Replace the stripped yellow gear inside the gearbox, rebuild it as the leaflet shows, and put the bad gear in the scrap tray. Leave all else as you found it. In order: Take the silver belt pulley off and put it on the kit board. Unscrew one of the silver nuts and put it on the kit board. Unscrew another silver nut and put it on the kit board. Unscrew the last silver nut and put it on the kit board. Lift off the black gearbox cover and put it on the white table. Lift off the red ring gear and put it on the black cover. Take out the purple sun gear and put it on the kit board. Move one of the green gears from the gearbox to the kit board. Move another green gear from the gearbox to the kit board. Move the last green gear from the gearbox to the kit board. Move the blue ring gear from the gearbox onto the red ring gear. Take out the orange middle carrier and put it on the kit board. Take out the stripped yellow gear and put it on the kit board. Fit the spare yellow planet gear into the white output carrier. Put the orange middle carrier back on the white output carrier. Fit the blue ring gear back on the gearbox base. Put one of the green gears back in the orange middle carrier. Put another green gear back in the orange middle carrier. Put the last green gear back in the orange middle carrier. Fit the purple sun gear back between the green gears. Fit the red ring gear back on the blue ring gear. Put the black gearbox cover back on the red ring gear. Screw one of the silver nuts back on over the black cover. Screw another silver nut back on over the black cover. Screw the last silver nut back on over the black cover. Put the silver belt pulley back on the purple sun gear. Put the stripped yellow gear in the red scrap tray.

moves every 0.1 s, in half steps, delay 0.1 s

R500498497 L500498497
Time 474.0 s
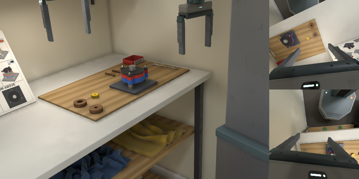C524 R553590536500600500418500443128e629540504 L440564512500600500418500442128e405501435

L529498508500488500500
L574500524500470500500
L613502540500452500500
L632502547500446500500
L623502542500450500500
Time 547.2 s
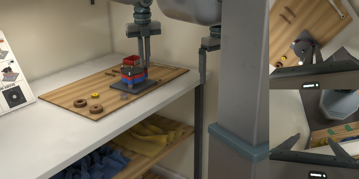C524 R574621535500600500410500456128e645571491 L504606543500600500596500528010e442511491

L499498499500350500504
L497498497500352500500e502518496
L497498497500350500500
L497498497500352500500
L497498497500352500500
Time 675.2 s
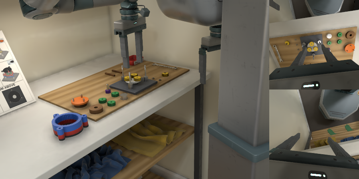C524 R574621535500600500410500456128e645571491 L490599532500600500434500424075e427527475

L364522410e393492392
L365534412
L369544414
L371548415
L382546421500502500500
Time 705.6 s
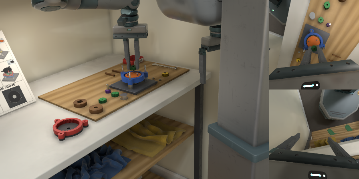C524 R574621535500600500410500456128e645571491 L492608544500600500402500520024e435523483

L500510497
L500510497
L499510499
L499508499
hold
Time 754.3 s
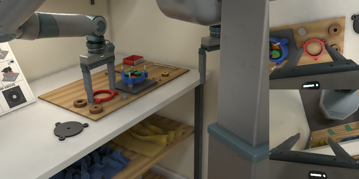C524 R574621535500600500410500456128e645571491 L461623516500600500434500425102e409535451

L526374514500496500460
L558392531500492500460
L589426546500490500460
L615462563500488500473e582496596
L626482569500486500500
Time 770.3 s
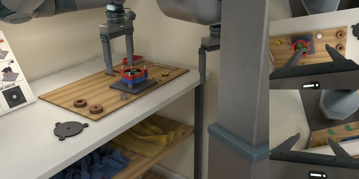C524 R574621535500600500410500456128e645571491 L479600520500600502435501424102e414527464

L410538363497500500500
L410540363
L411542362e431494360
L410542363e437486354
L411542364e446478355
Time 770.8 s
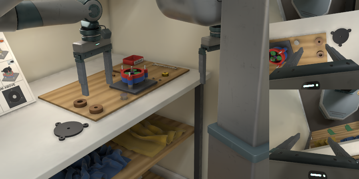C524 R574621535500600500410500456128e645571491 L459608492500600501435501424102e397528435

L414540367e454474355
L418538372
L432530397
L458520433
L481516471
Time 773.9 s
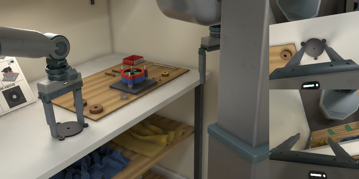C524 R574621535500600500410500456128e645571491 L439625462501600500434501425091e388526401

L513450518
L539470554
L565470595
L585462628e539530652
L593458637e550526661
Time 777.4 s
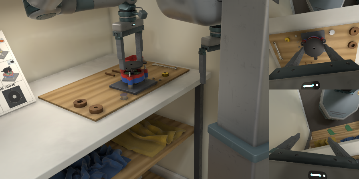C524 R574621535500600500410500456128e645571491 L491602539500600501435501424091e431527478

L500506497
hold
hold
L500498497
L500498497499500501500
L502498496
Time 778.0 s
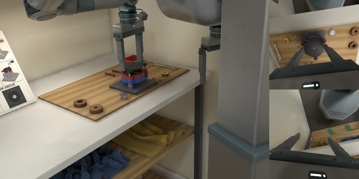C524 R574621535500600500410500456128e645571491 L491603539500600501435501424091e431528478

hold
hold
hold
L497504497
L497508497
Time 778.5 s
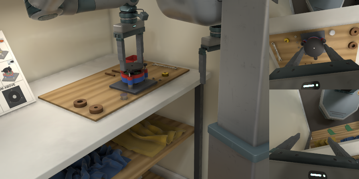C524 R574621535500600500410500456128e645571491 L491603539500600500435500424091e432528478

L497512497
L499514496
L499514496
L499514496
L499514496
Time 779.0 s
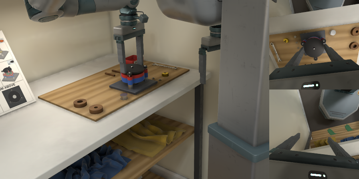C524 R574621535500600500410500456128e645571491 L491606539500600500434500424091e432529478

L499512496
hold
hold
hold
L499500496497500500514
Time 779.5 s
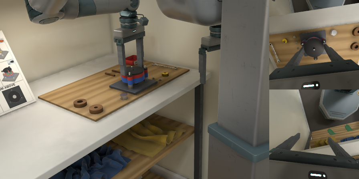C524 R574621535500600500410500456128e645571491 L491608539500600500435500424091e433530477

L499500496497500500511
hold
hold
L500492497
L500460497
L500430497e487462509
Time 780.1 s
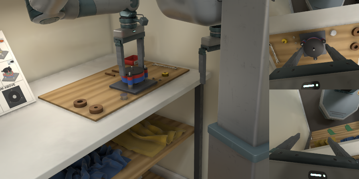C524 R574621535500600500410500456128e645571491 L491608539500600499435499424102e433530477

L499430499
L506458500500496500460
L536488510500482500460
L575500526500462500460
L613506540500446500460
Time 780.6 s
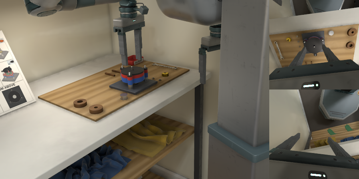C524 R574621535500600500410500456128e645571491 L492598539500600499437499422062e432525479

L628508545500436500469
L619512541501442501500e616516543
L591512531503454500500e592510532
L552508518503472500500
hold
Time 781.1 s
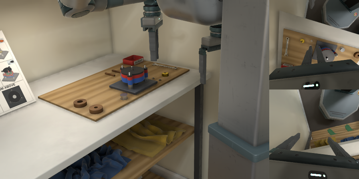C524 R574621535500600500410500456128e645571491 L516601548500600499471499404017e455529489

L504504499
L500512497
L500548497
L501582499
L500598497
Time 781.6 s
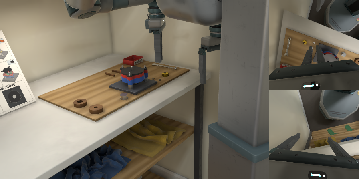C524 R574621535500600500410500456128e645571491 L518604549500600499477500403017e458531489

L500586497
L497554497
hold
hold
hold
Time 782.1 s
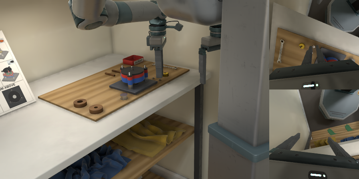C524 R574621535500600500410500456128e645571491 L518619549500600499477499403017e462539486

hold
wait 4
L499514499500498500500
L500526500500496500500e514506501
L501526499
hold
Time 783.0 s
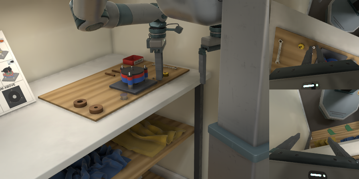C524 R574621535500600500410500456128e645571491 L518623549500600499478499402017e463539486

hold
hold
L497498497500500500489
hold
hold
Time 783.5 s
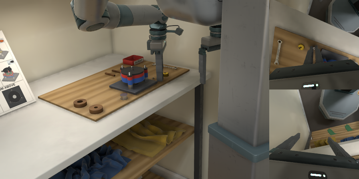C524 R574621535500600500410500456128e645571491 L519623549500600499479499402009e464540486

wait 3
L500468497
L500436497
L497402497
L491390490501496499500e464456514
L469398475500488500500e442460502
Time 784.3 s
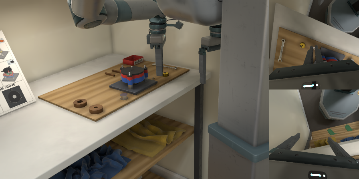C524 R574621535500600500410500456128e645571491 L519615549500600499479500402009e461537487

L445416455500480500500e420472484
L415446434500470500500e398494460
L395470418500462500500e385510440
L384490409500458500500e382520424
L388502410497458500500e392522420
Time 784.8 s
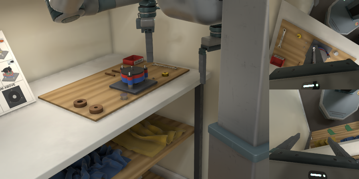C524 R574621535500600500410500456128e645571491 L507599540500600501494501400009e443532482

L410514425497466500500e418522428
L434522446497474500500e444520445
L465522467
L482512484
hold
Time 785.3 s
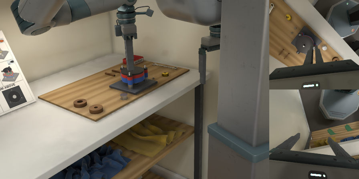C524 R574621535500600500410500456128e645571491 L489602526500600500517500401009e426536469

hold
hold
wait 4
L500500497501504501500
L500504497501512501500
L500508497500514500500
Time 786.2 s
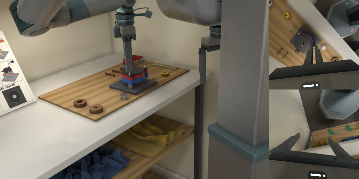C524 R574621535500600500410500456128e645571491 L488603526500600500517500401009e426537468

L499510499
L499512499
L499512499501502499500
L500510497
hold
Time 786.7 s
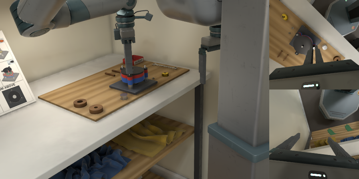C524 R574621535500600500410500456128e645571491 L488605526500600500511500401009e426537468

hold
L500502497500550500500
L500502497500600500500e491466514
L500502497500640500500
L500500497500650500500
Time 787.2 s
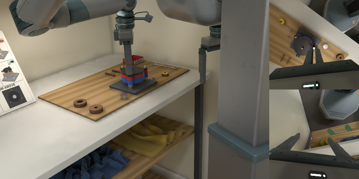C524 R574621535500600500410500456128e645571491 L488605526500600501488501401009e425536468

L500500497500654500500e491456519
L500500497500654500500
L500500497500652500500e493454520
L500500497500648500500
L500500497500646500500
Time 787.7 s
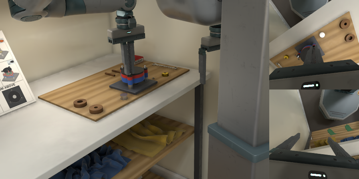C524 R574621535500600500410500456128e645571491 L488606526501600500406501466009e423526472

L500500497500646500500e501462518
L500500497500648500500
L500500497500648500500
L500500497500646500500e505466517
L500500497500646500500
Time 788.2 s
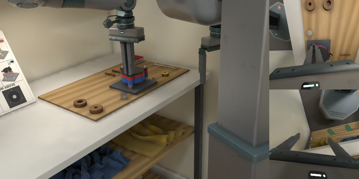C524 R574621535500600500410500456128e645571491 L488606526500600499425501566009e423518476

L500500497500646500500
L500500497500646500500e505468514
L500500497500646500500
L500500497500646500500
L499500496500648500500
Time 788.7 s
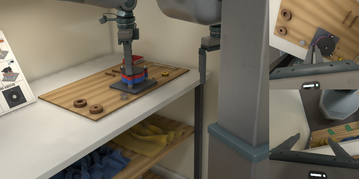C524 R574621535500600500410500456128e645571491 L488606526500600499521501598009e424510479

L499500496500648500500e505472512
L499500496500648500500
L500500497500646500500
L500498497500646500500
L500498497499646499500e507474510
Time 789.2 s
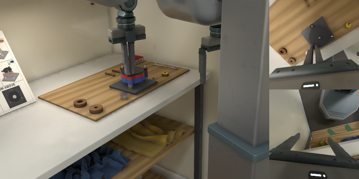C524 R574621535500600500410500456128e645571491 L488606526499600500596501528009e425505481

L500498497499624499500
L499498496500542500500
L499498496500452500508
L499498496500386500500
L499498496500358500500e495522491
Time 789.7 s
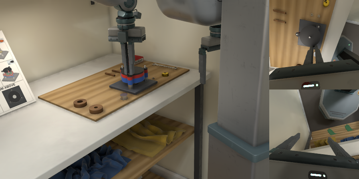C524 R574621535500600500410500456128e645571491 L488606526499600500595501469013e425502482

L499498499500352500500
L500498500500352500500
L500500497500354500500
L499498499500354500500e496528490
L500498497500354500500
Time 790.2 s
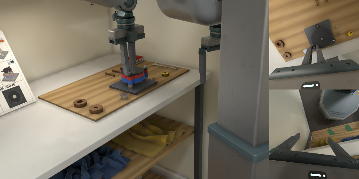C524 R574621535500600500410500456128e645571491 L488606526500600499574501567017e424507480

L499498499500354500500
L500500497500354500500
L499500499500354500500e496530487
L500498497500354500500
L500498497499354501500
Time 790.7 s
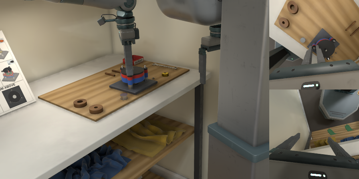C524 R574621535500600500410500456128e645571491 L488606526501600499478501597017e423514477

L500498497499354501500
L500498497500352500500
L499498499501352501500e501534486
L499500499500354500500
L499500499500354500500
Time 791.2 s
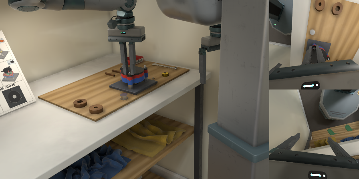C524 R574621535500600500410500456128e645571491 L489606526501600500404501527017e423521474

L500500497500352500500e505538485
L499498496500348500500
L499498499500346500500
L500500497500346500500
L499498499501346501500e514546482
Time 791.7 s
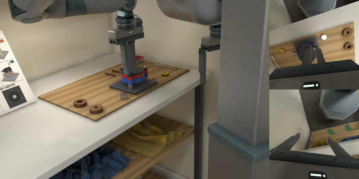C524 R574621535500600500410500456128e645571491 L489606526501600500431500427017e424529471

L499498496501362501500
L497498497501406501500
L500500497500452500500
hold
hold
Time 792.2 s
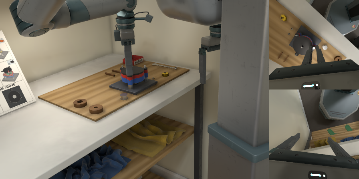C524 R574621535500600500410500456128e645571491 L488606526500600500510500400017e426537468

hold
L499498499500552500489
L499498499500602500500e488464514
L499498499500640500500
L497498497500650500500
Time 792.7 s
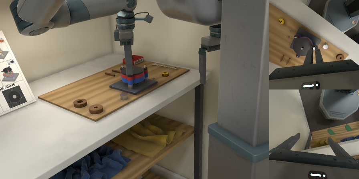C524 R574621535500600500410500456128e645571491 L489606526500600500488500401009e425535469

L499498499500652500500e488452519
L499498499501654499500
L499498499500652500500
L499498499500650500500e494456517
L500498497500648500500
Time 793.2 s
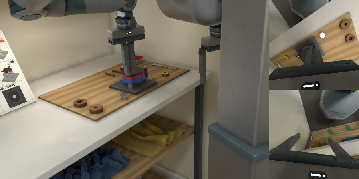C524 R574621535500600500410500456128e645571491 L488606526501600500406501466009e423526472

L500498497500646500500
L500498497500646500500
L500498497501646499500e502462517
L500498497501646499500
L500498497501646499500
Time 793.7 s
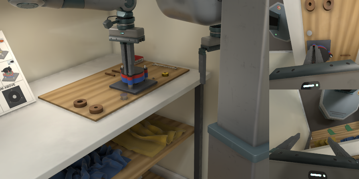C524 R574621535500600500410500456128e645571491 L488606526500600499425501566009e423518476

L500498497500646500500
L500498497500648500500
L500498497500648500500e505466514
L500498497500646500500
L500498497500646500500
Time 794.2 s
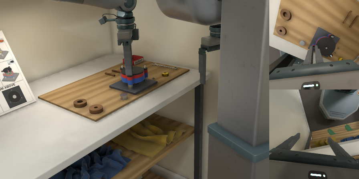C524 R574621535500600500410500456128e645571491 L488606526500600499522501598009e423511479

L500498497500646500500
L500498497500646500500e509476513
L500498497500646500500
L499498496500646500500
L499498496500646500500e507474510
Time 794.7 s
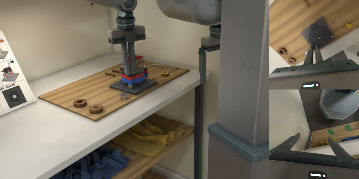C524 R574621535500600500410500456128e645571491 L488606526499600500596501528009e425505481

L499498496500626500500
L499498496500544500500
L499498496500452500508
L499498496500384500500e497520494
L497498497500358500500
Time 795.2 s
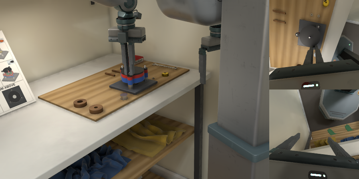C524 R574621535500600500410500456128e645571491 L488606526499600500595501469018e425502482

L499498499500352500500
L499498499500352500500e498528491
L500498497500354500500
L499498499500354500500
L500500497500354500500e496528490
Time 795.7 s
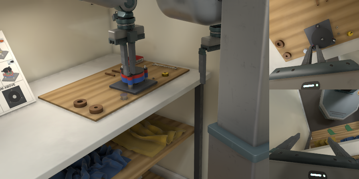C524 R574621535500600500410500456128e645571491 L488606526500600499574501567017e424507480

L500500497500354500500
L500498497500354500500
L500498497500354500500
L499498499500354500500e499532487
L500498497500354500500
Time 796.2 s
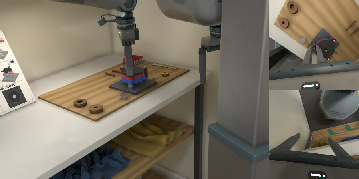C524 R574621535500600500410500456128e645571491 L488606526501600499478501598017e423513478

L499498499501354501500
L500500497500352500500
L499500499500352500500e502536487
L500498497500354500500
L499498499500354500500
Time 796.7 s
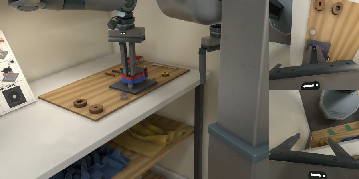C524 R574621535500600500410500456128e645571491 L489606526501600500404501527017e423521474

L500498497500352500500
L497498497500348500500e506542483
L497498497500346500500
L497500497500346500500
L499500499500346500500e514544482
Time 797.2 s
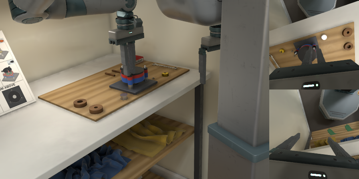C524 R574621535500600500410500456128e645571491 L488606526500600500431500427017e424529471

L500500497500362500500
L500498497501406501500
hold
L499498499501486501500
hold
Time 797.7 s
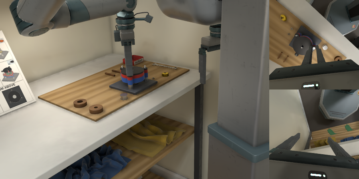C524 R574621535500600500410500456128e645571491 L488606526500600500510500400017e426537468

hold
L500498497500550500489
L500498497500600500500e488466514
L500498497500640500500
L500498497500650500500
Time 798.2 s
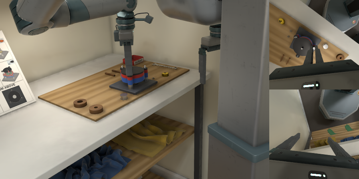C524 R574621535500600500410500456128e645571491 L488606526500600501488500401009e425535469

L500498497500654500500e491454519
L500498497500654500500
L500498497500652500500
L500496497500648500500e496456520
L500496497500646500500
